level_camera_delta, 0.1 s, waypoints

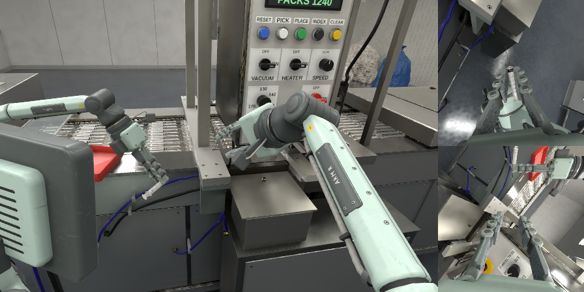R 31 265 522, -43 56 71, -52 -79 32, 34. L -148 412 597, 52 85 -3, 69 -45 -57, 12. Camera 1446, 2 46 89, 100 -4 0

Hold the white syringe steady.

R437541487484483489500 L504492456492485492488
